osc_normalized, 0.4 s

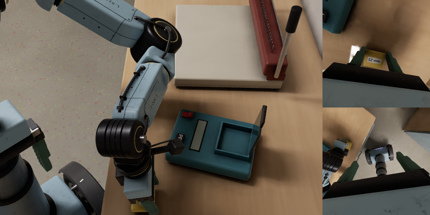R 417 -27 305, 0 0 -100, 0 -100 0, 110. L 450 205 35, 17 17 -97, 75 -66 1, 59. Camera 755 -42 763, -49 44 -75, 68 74 -1

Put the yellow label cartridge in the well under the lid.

[0.000, 0.000, 0.000, 0.000, 0.000, 0.000, -1.00, 0.066, 0.340, 0.259, 0.055, -0.073, -0.114, 0.03]
